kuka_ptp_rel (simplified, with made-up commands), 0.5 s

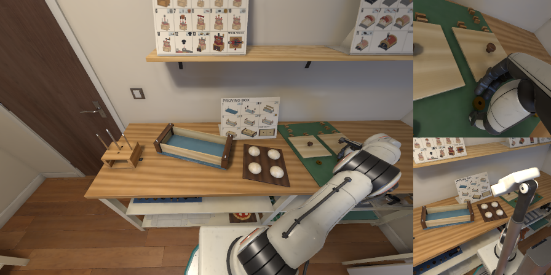R joints 58 58 53 6 39 -35, 547 -689 912, -1 0 -100, 72 -69 0, 37, tips 22 36 177, 34 94 178, 9 94 178, -14 57 93, -30 55 84. Torso joints 544. Base. Head 0 44. Camera 23 154 1615, 72 0 -69, 0 -100 0

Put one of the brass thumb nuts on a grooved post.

GRIP(7.9)
SET_thumb({thumb_x 0.2, thumb_y 5.6, thumb_z -0.3})
SET_index({index_x 0.0, index_y -10.2, index_z 0.0})
SET_middle({middle_x 0.0, middle_y -8.6, middle_z 0.0})
